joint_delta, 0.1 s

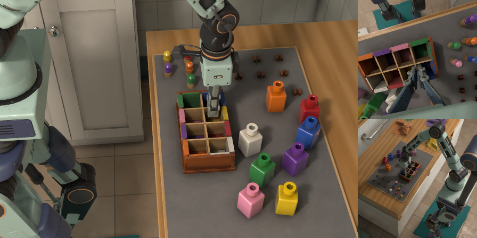R joints 15 38 21 114 -25 32 23, 477 19 57, 1 0 -100, -1 100 0, 3. Torso joints 417. Base. Camera 333 -857 1037, 5 65 -76, 100 -8 0

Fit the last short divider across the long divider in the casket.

R498504497499498496502497 B500500500
